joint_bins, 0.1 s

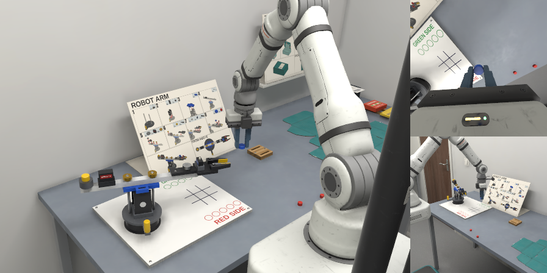R joints 19 37 104 0 39 10, 563 -179 180, 0 -1 -100, -49 -87 1, 23. Torso joints 582. Base. Camera -296 705 827, 68 -57 -45, -63 -77 2

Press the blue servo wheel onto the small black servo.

119 120 135 128 127 134 1 128 128 128 128
